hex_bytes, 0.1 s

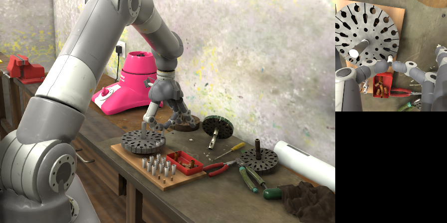R 10 521 1220, 0 100 0, 77 0 64, 5, tips 0 -17 158, 30 100 175, 0 12 160, -30 108 170. Camera 611, 2 35 94, 100 -5 0

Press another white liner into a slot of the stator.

800800800800800800FFF800800800800800800800800800800800800
